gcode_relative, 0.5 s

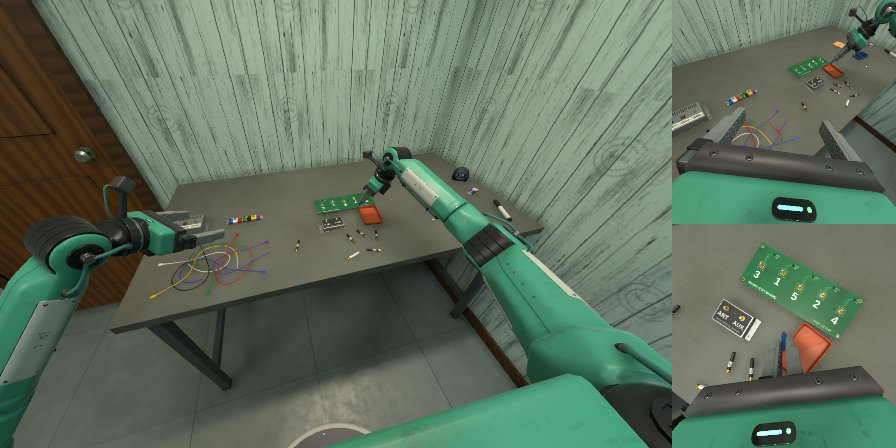R 818 -277 99, 32 33 -89, 71 -71 -1, 7. L 594 211 244, 69 -53 -49, -64 -76 -8, 110. Camera 138 -18 592, 74 -16 -66, -21 -98 0

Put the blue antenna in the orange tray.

T1 G91 G1 X-0.8 Y-26.3 Z-17.1 A6.4 B-6.4 C-16.9 S5.5
T2 G91 G1 X-0.1 Y-0.3 Z0.1
